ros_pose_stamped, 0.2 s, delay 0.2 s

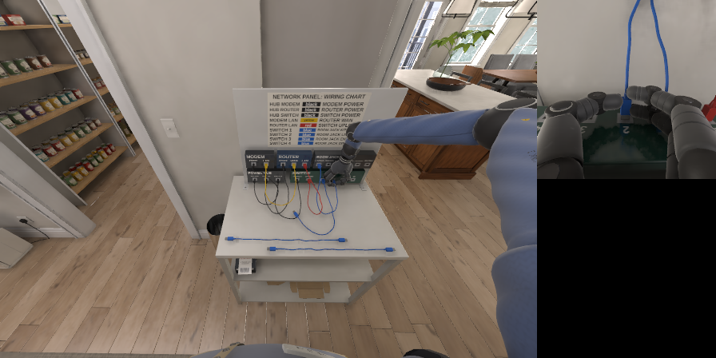R 903 -391 79, 7 6 -100, 0 100 6, 7, tips 0 -17 158, 15 9 159, -15 16 160. Base. Head 0 42. Camera 141 -8 816, 74 0 -67, 0 -100 0
pose: {position: {x: 0.9032, y: -0.3909, z: 0.0789}, orientation: {x: 0.002, y: 0.999, z: 0.030, w: 0.033}}
gripper: {position: 0.0069}
thumb: {thumb_x: 0.0000, thumb_y: -0.0169, thumb_z: 0.1582}
index: {index_x: 0.0152, index_y: 0.0091, index_z: 0.1593}
middle: {middle_x: -0.0152, middle_y: 0.0158, middle_z: 0.1597}
base: {forward: 0.0000, left: 0.0000, turn_left: 0.000}
head: {pan: 0.000, tilt: 0.734}

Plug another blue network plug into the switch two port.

pose: {position: {x: 0.9127, y: -0.3913, z: 0.0786}, orientation: {x: -0.003, y: 0.999, z: 0.026, w: 0.036}}
gripper: {position: 0.0000}
thumb: {thumb_x: 0.0000, thumb_y: -0.0049, thumb_z: 0.1511}
index: {index_x: 0.0152, index_y: -0.0002, index_z: 0.1542}
middle: {middle_x: -0.0152, middle_y: 0.0053, middle_z: 0.1547}
base: {forward: 0.0001, left: -0.0001, turn_left: 0.000}
head: {pan: 0.002, tilt: 0.733}
